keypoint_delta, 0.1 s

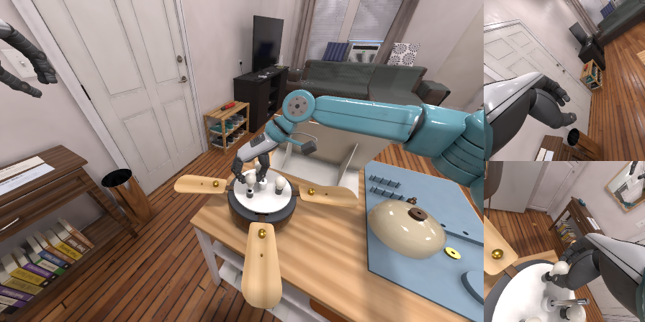R 25 328 327, 0 100 -2, -100 0 -5, 29, tips 16 25 124, 21 68 125, 5 69 125. L -388 78 334, -1 94 34, 5 34 -94, 26, tips 15 -26 124, 21 -68 125, 5 -68 125. Base. Head 0 39. Camera 545, 0 63 78, 100 0 0

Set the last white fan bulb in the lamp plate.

R502505501483500500513500502t500512497i499491498m499495498 L500500500500498504500501496t500500500i500499500m500501500 B500500500 E500500
